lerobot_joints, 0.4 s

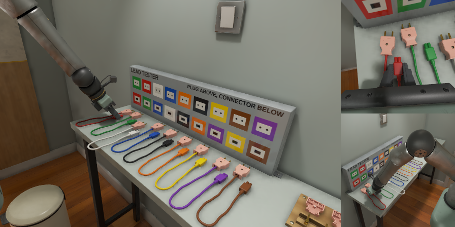R joints -51 47 -30 114 -37 -1 78, 575 190 17, 52 -7 -85, -13 -99 0, 20. Torso joints 531. Camera 155 -543 403, 66 63 -41, 70 -71 4
{"j1.pos": -50.5, "j2.pos": 46.5, "j3.pos": -30.1, "j4.pos": 113.6, "j5.pos": -36.6, "j6.pos": -1.5, "j7.pos": 77.9, "grip.pos": 18, "t1.pos": 530.7}

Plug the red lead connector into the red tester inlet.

{"j1.pos": -46.3, "j2.pos": 44.6, "j3.pos": -26.8, "j4.pos": 114.7, "j5.pos": -45.3, "j6.pos": -9.2, "j7.pos": 69.3, "grip.pos": 0, "t1.pos": 530.8}
